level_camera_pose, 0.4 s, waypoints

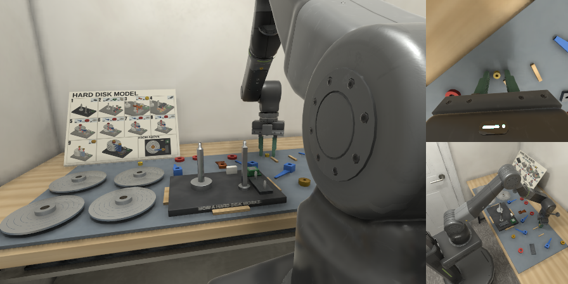R 197 238 763, 0 100 0, 94 0 -34, 34. Base. Camera 261, -1 24 97, 100 3 0
R549559441500600500594500466034 B500500500

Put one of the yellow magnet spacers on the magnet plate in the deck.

R549559441500600500594500466009
